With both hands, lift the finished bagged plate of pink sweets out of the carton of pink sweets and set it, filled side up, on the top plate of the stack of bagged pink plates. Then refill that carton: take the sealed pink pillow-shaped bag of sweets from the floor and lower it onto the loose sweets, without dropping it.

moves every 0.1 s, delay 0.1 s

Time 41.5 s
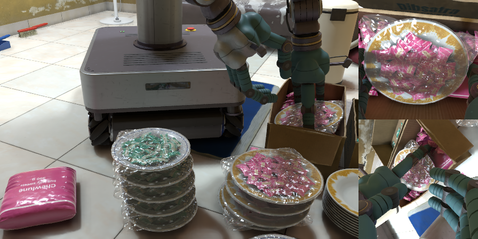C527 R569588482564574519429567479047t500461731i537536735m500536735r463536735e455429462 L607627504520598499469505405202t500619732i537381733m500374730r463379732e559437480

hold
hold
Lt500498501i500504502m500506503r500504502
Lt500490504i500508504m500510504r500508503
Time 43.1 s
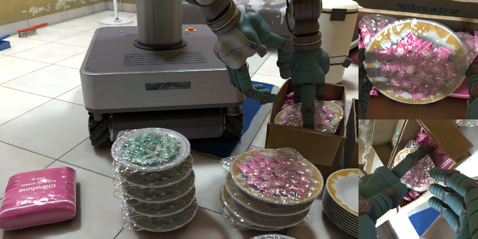C527 R569588482564574519429567479047t500461731i537536735m500536735r463536735e455429462 L607627504520598499469505405202t500616733i537384735m500377731r463381733e559437479

hold
hold
hold
hold
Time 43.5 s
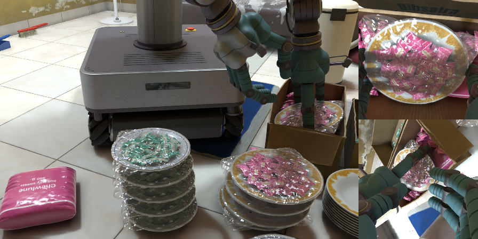C527 R569588482564574519429567479047t500461731i537536735m500536735r463536735e455429462 L607627504520598499469505405202t500616733i537384735m500377731r463381733e559437479

hold
hold
hold
hold
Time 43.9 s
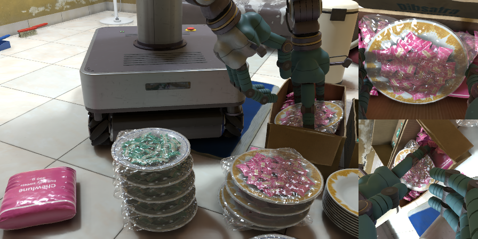C527 R569588482564574519429567479047t500461731i537536735m500536735r463536735e455429462 L607627504520598499469505405202t500616733i537384735m500377731r463381733e559437479

hold
hold
hold
hold
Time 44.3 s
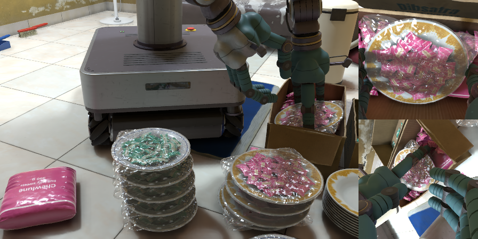C527 R569588482564574519429567479047t500461731i537536735m500536735r463536735e455429462 L607627504520598499469505405202t500616733i537384735m500377731r463381733e559437479

hold
hold
hold
hold
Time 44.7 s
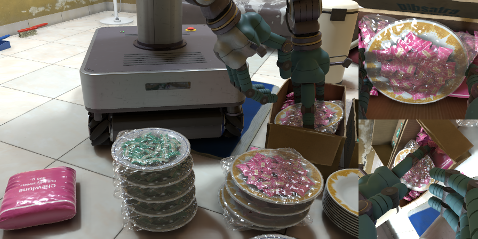C527 R569588482564574519429567479047t500461731i537536735m500536735r463536735e455429462 L607627504520598499469505405202t500616733i537384735m500377731r463381733e559437479

hold
hold
L500498500
L500496500
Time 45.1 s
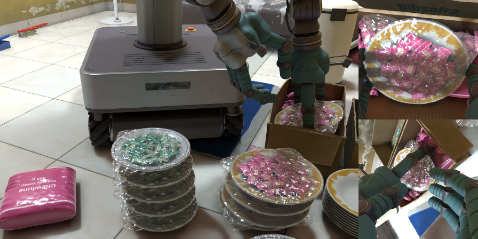C527 R569588482564574519429567479047t500461731i537536735m500536735r463536735e455429462 L607627504520598499469505405202t500616733i537384735m500377731r463381733e559437479

L500493500498501501500
L499489500496501502500t500481505i500508502
L500485501495501502500
L500483501494501503500
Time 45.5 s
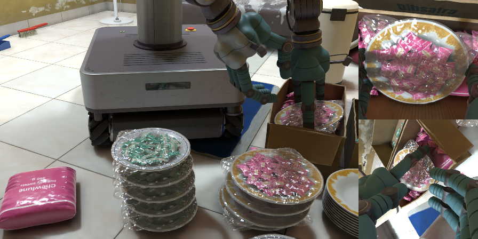C527 R569588482564574519429567479047t500461731i537536735m500536735r463536735e455429462 L607626504518598496468502405202t500616733i537384735m500377731r463381733e560436479

L502481501494501505500e533484500
L503478500495501509500e550479504
R500498501499500502500 L506477499496502513500e568472512
R500498501498500504500 L506478499497502516500e582471524
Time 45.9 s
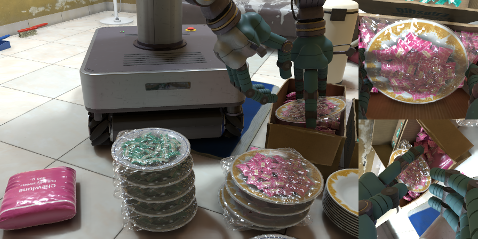C527 R569589482564574519429567479047t500461731i537536735m500536735r463536735e455429462 L607619503512599488467492406202t500616733i537384734m500377731r463381733e570430478

R501499501497499508500 L507481500497502517500e582474533
R502500502496499511500 L505484500497502517500e566482534
R506500505495499513500 L501486502498502518500e545493530
R509502509495499514500e526498506 L497488503499502518500e530502526
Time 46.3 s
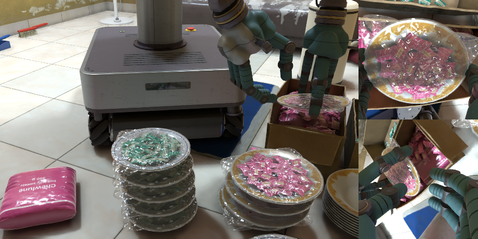C527 R570589482556581516423559476047t500461731i537536735m500536735r463536735e457427461 L608612502490598484467481407202t500616733i537384734m500377731r463381733e597419487

R516502513494499514500e538500511 L497491504499502518500e526509527
R522504518494499514500e549499515 L498495503499502518500e518519529
R524504518495499511500e550499518 L501497502499502517500
R522503518497500507500e552493519 L502498500500502516500
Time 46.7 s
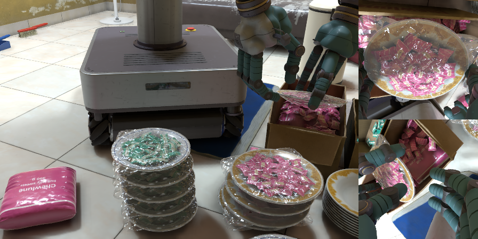C527 R575591487538592511413540471047t500461731i537536735m500536735r463536735e471426464 L605609503466592484471473408202t500616733i537384734m500377731r463382734e608421497

R520502515498500504500t500502500i500496500m500496500r500496500e554486520 L503498500500501514500
R519502515498500503500t500504500i500495500m500495500r500495500e554483522 L503498500500501513500
R516502513i500495500m500495500r500495500e547485522 L503499500499501511500
R510500509t500504500i500495500m500495500r500495500e531490516 L502499499499501507500
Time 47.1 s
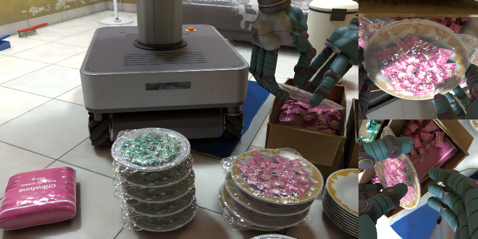C527 R584594494531595508410532470043t500463731i537533735m500533735r463533735e493421472 L606609503445582486476468408202t500616733i537384734m500377731r463382734e608434507

R505498504t500504500i500495500m500495500r500495500e517494510
Rt500504500i500495500m500495500r500495500
Rt500504501i500495500m500495500r500495500 L500497500
Rt500504501i500495500m500495500r500495500
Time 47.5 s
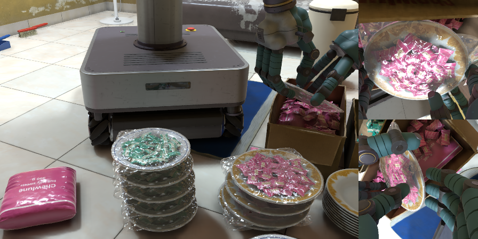C527 R587594496530595508410531470032t500467731i537527735m500527735r463527735e502418477 L606609503439578487477467409202t500616733i537384734m500377731r463382734e608440513

Rt500504500i500495500m500495500r500495500
Rt500505500i500495500m500495500r500495500
Rt500506500i500495500m500499500r500495500
Rt500505500i500495500r500499500
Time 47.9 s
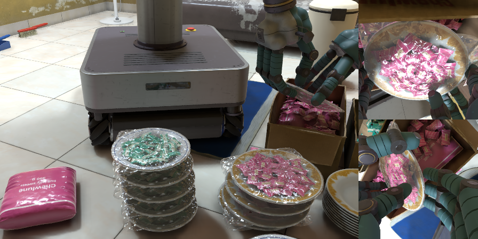C527 R587594496530595508410531470022t500472732i537521735m500522735r463522735e502418477 L606609503440579486477466409202t500616733i537384734m500377731r463382734e608439513

Rt500501500i500495500r500501500
Ri500495500 L499497500500500500500
Rt500503499i500499499m500498499r500497499
Rt500507497i500498498m500496498r500494498 Lt500481506i500509504r500509503
Rt500511496i500496498m500494498r500493498
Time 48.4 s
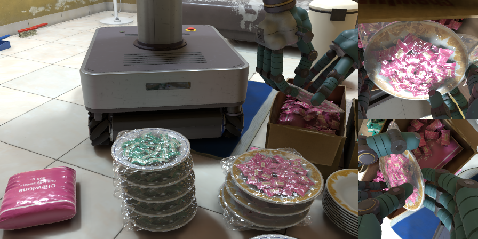C527 R587594496530595508410531470020t500475732i537517735m500523735r463522735e502418476 L606609502440578486477466409202t500616733i537384734m500377731r463382734e608440513

Rt500511496i500495498m500494498
Rt500509497i500495498r500494498
hold
hold
R499497501i500495498 L500496501
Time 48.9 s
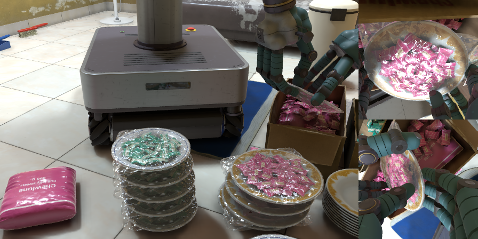C527 R587594496530595508410531470014t500479731i537517734m500521734r463520735e502418476 L606609502439578486477466409202t500615733i537383734m500377731r463381733e608440514

R498495500500501499500 L500494499500501499500
R496492498500502499500 L498490497
R493489494500502499500 L496486492501502498500
R490485490500503498500 L493481487501503497500
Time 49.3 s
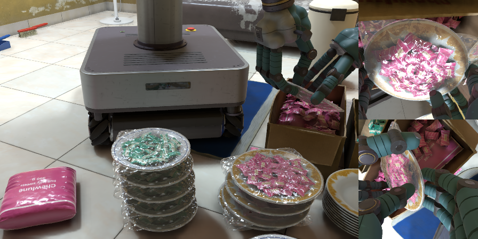C527 R586593496532595508410532471014t500479731i537516734m500521734r463520735e500417475 L605607502440579486476466409202t500616733i537383734m500377731r463381733e608438512

R487482484500504497500 L490478481501504497500
R483481480500504497500 L485477476501504497500
R481481475500504498500 L483476472501504497500
R480481473501504498500 L482476469501504496500
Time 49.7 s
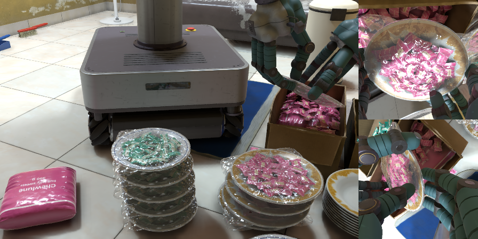C527 R581586488536593505410536476014t500479731i537516734m500521734r463520735e487416466 L601599493443581489470467410202t500616733i537383734m500377731r463381733e606427499

R480482471501503498500 L481478468500504496500
R480484471500503498500 L481480468500504496500e478480470
R480487472500504498500 L481483468500504497500e477484474
R480492471500504498500 L481487468500503496500e476488476
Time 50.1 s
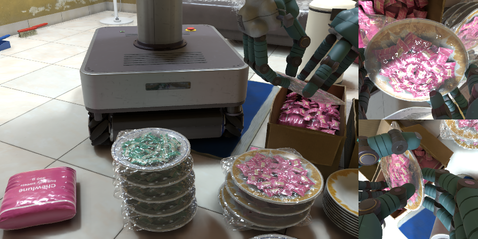C527 R573579476539592504410539480014t500479731i537516734m500521734r463520735e474411458 L593592480447585492464469412202t500616733i537383734m500377731r463381733e599414486

R480496471501504497500 L481492468500503496500
R480499471500504498500 L481495468499503495500
R480500472500504498500 L481496468499504495500
R481500472500504498500 L481496468499503495500
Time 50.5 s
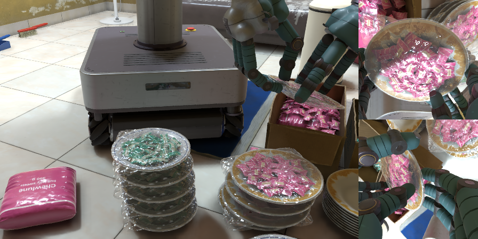C527 R564578464543590503411543485014t500479731i537516734m500521734r463520735e461410454 L586590467452587494458471414202t500615733i537383734m500377731r463381733e589409477

R481500471500504498500 L481497467499503495500
R481501472500504498500t500506498i500494498m500494498r500493497 L481497468499503495500
R481502472499504498500 L481498468499503495500e472501487
R481503471499504498500 L481500468499503495500e471504489
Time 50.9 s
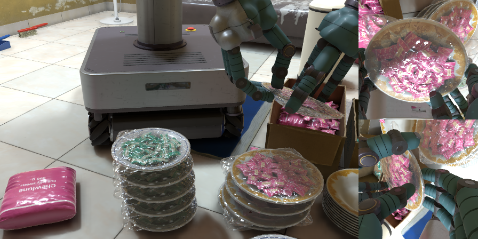C527 R556579451547588501412547490014t500479731i537516734m500521734r463520735e453410452 L578590454457590496453473416202t500615733i537383734m500377731r463381733e579406471

R481506471500504498500 L481503468498503495500e471507491
R481509471500504498500 L481505467498503495500
R481512471500503498500 L481508467498503495500
R481513471499504498500 L481509467498503495500
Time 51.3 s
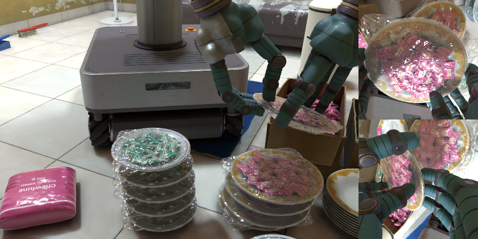C527 R548583439550586499414550495014t500479731i537516734m500521734r463520734e448412452 L571593440461592497447475419202t500615733i537383734m500377731r463381733e567409467

R482514472499504498500 L482511468498503495500
R483515474499504499500 L482512470498503495500
R485514476499503499500 L485512472498502496500
R488513480 L488511477497501497500
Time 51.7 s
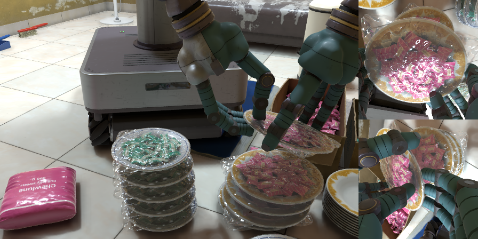C527 R541589427554584496416554499014t500479731i537516734m500521734r463520734e447417454 L564599428466594499442478421202t500615733i537383735m500377731r463381733e557417468

R491512485499502501500 L491511483
R495511491 L495510489
R498509496 L497508495498500499500
R499507499 L498507498
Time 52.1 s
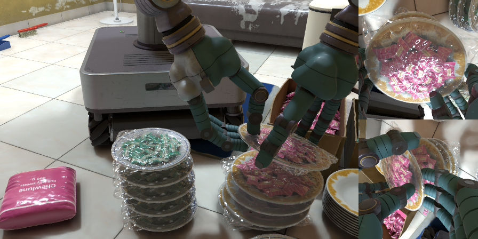C527 R537595422554584495416554500014t500479731i537516734m500521734r463520734e451421457 L560604421467594499441478422202t500615733i537383735m500377731r463381733e554426472

R500503500 L499503499
R501501501500500501500
hold
hold
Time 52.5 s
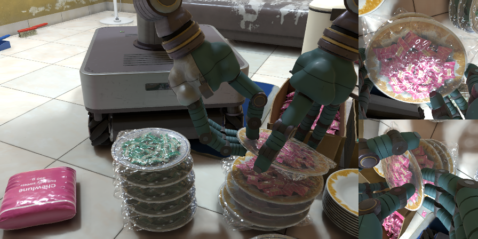C527 R537597421554584495416554500014t500479731i537516734m500521734r463520734e452424458 L560606421467594498441478422202t500615733i537383735m500377731r463381733e554430474

hold
R500499502 L500498500
R500501502 L500500501
R500502502 L500502501
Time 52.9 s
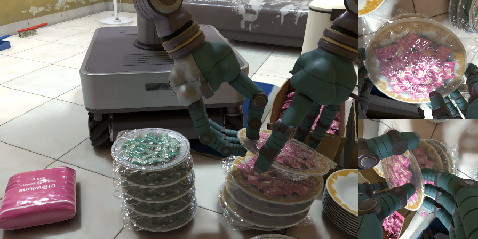C527 R537597421554584495416554500014t500479731i537516734m500521734r463520734e452424458 L560606421467594498441477422202t500615733i537383735m500377731r463381733e555430474

R501503502 L500502501
R501503501 L500501500
R501503501 L500502501
R500503501 L500502501
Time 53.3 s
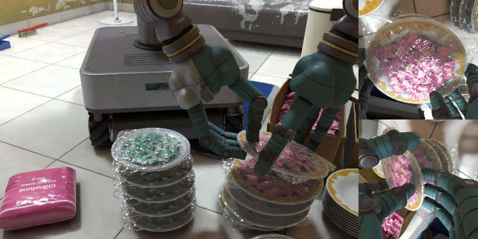C527 R537599421554584495416554500014t500479731i537516734m500521734r463520734e454426459 L560608421467594498441478422202t500615733i537383735m500377731r463381733e555432476

R500503502 L500502501
R500502502 L500502501
R500503501 L500502500
R501502501 L500501500
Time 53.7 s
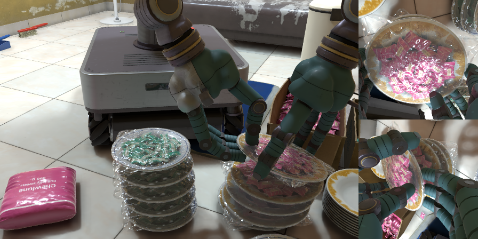C527 R537601421554584495416554500014t500479731i537516734m500521734r463520734e455428461 L560610421467594498441478422202t500615733i537383735m500377731r463381733e556436478

hold
hold
hold
R500499502 L500498501
R500501502 L500500501
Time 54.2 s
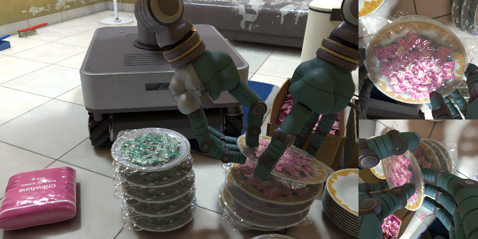C527 R537602421554584495416554500014t500479731i537516734m500521734r463520734e456429461 L560611421467594498441477422202t500615733i537383735m500377731r463381733e556437479

R500502502 L500502501i500508503m500512505e504510508
R500497501500500500500 L500495501e500503501
L500495501e498500499
Rt500505498i500494497 Le500503501
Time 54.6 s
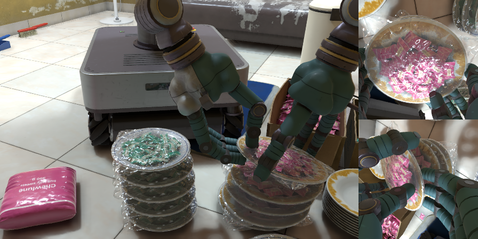C527 R537603421554584495416554500014t500479731i537516734m500521734r463520734e456430462 L560611421467594498441478422202t500615733i537383734m500376731r463381733e556438480

hold
hold
hold
Rt500504499i500496498m500496499r500495498
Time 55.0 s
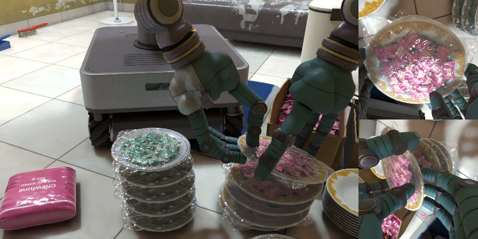C527 R537602421554584495416554500014t500478731i537515734m500520734r463520734e456429462 L560611421467594498441477422202t500615733i537383734m500376731r463381733e556438480

Rt500501500i500499500m500499500r500498500
Rt500499500i500501500m500501500r500501500
Rt500499500i500501500m500501500r500501500
Rt500498500i500502500m500502500r500502500
Rt500497500i500502499m500502499r500502499
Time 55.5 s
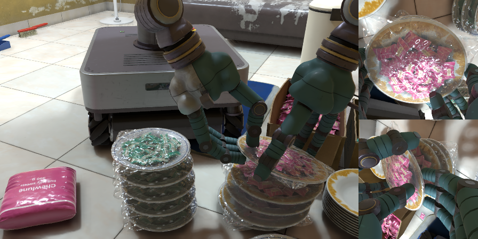C527 R537602421554584495416554500016t500478731i537517734m500522735r463522735e456429462 L560611421467594498441477422202t500615733i537383734m500376731r463381733e556438480

Rt500496500i500502499m500502499r500502499 L499496500500500499500
Rr500502499
R499497501t500499500i500501500m500501500r500501500
R497495501
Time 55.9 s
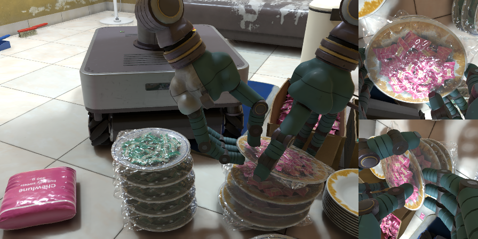C527 R537602421554584495416554500022t500474731i537520733m500525734r463524734e456429462 L560611421467594498441478422202t500615733i537383734m500376731r463381733e556437479

R493492501t500501500 L500497501500500499500
R486485502 L498497501500500497500
R479479503 L496498500501500494500
R471475502t500499500i500503500 L493500499503500488500e474497491
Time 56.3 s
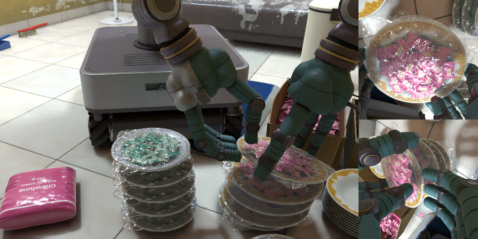C527 R535600422553584495415553500022t500475731i537520733m500525734r463525734e452426459 L560612421469595498441479422202t500615733i537383734m500376731r463381733e555437478

R466476503t500496501i500507501m500502500r500503500 L492504499505500485500t500486504i500507502m500509503r500507502e470498493
R465478502t500490501i500513501m500508500r500509500 L491503498504500485500t500495502i500502501m500503501r500502501e476500495
R467481503t500485501i500516501m500514501r500514500 L494503499503500488500t500501500i500499500m500499500r500499500e487502499
R470483502t500482500i500518500m500517500r500517500 L496500498502500491500t500501500i500499499m500499499r500499499e496504502
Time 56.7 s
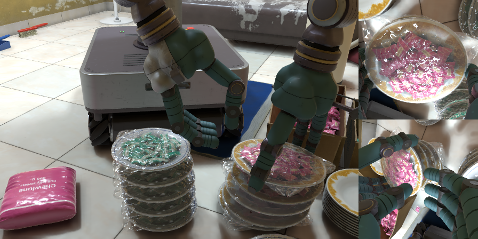C527 R522590422553585494415553500028t500471731i537527734m500528734r463528734e433417453 L558614421486599503439494421202t500615733i537382734m500376731r463381733e544434475

R471488503501499501500t500481500i500518500m500518500r500518500 L497499499t500501500i500498499m500498499r500498499e500505503
R470492504500499502500t500481500i500518500m500518500r500518500 Lt500502499i500497498m500498498r500498498e501504503
R464496504498498504500t500481500i500518500m500518500r500518500 Lt500508495i500494496m500495496r500494496
R456498505497497506500t500481500i500518500m500518500r500518500 Lt500514491i500490493m500491493r500490493
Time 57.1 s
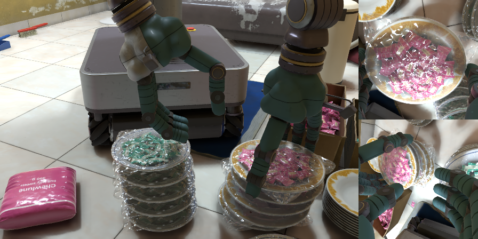C527 R510585423552585493414552499071t500450732i537549735m500549734r463549734e421411452 L557615420495600505438501421202t500618733i537380733m500374730r463378732e542434475

R451498505497497507500t500481500i500518500m500518500r500518500 L500498501t500513493m500494496r500493496
R448499506497497507500t500481500i500518500m500518500r500518500 Lm500499499
R446499506496498507500t500481500i500518500m500518500r500517500 Lt500504498i500498499m500503502
R446499506496498507500t500480500i500518500m500518500r500517500 L500496501
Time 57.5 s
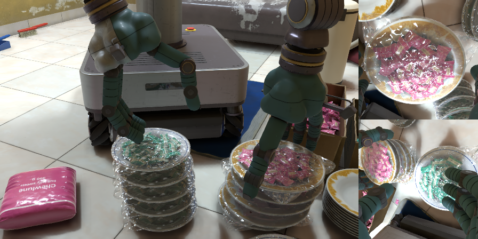C527 R489585424544590490410543493116t500427732i537572735m500572735r463572735e406407454 L557615420494600505438500421202t500631725i537371727m500367724r463370726e543434475

R447499506497497508500t500481500i500518500m500517500r500517500 L500491501
R448498506497497508500t500482500i500517500m500517500r500518500 L500483500
R447498506496498508500t500484500i500516500m500515500r500518500 L500472501
R446500506496498508500t500484500i500517499m500517499r500517499 L500463501
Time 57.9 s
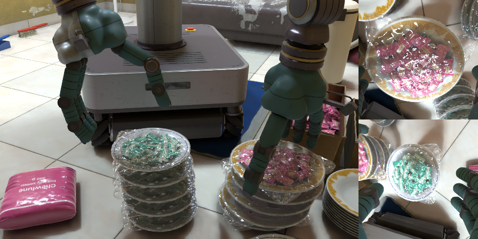C527 R467585426534593486406532487162t500404732i537595735m500594735r463594735e390404458 L557612420494600505438500421202t500632724i537370726m500370726r463370726e542429472

R447501506496497507500t500484500i500514500m500515500r500514500 L500458501
R449505505496498507500i500509500r500508500 L501463501
R449513505496498508500i500503500m500503500r500503500 L501474501502500500500
R453522505496498507500t500497500 L500485501
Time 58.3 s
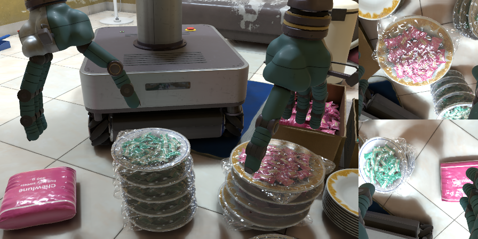C527 R444586428524595481404521482201t500386732i537614735m500615735r463614735e376404465 L557597420495600503438499421202t500632724i537370726m500370726r463370726e542409462

R457530504497499507500
R459535504497499507500 L501497501
R462537504496499507500
R464539504496499506500
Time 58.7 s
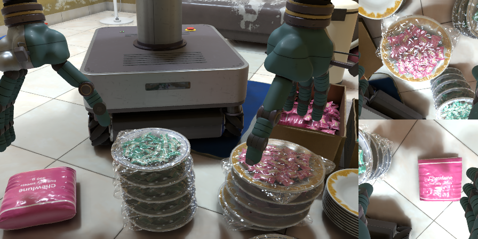C527 R425598430516596478403511478202t500383732i537614735m500614735r463614735e372412471 L557593420495600505438500421202t500632724i537370726m500370726r463370726e541405461

R468541504496499506500e501543526 L500498500
R474541503496499506500e507544524
R484537503496499506500
R492528502
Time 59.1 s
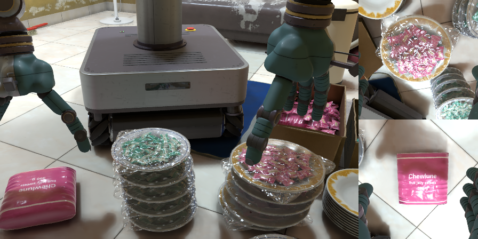C527 R411616431510596474403503475202t500383732i537614735m500614735r463614735e372428481 L557593420495600505438501421202t500632724i537370726m500370726r463370726e541405461

R498516501498501503500
R500506500 L501498501
hold
hold
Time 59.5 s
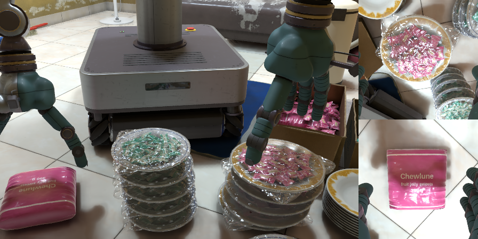C527 R409625432507596472403499475202t500383732i537614735m500614735r463614735e376437485 L557593420495600505438501421202t500632724i537370726m500370726r463370726e541405461

R501498500
hold
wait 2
R501498500
hold
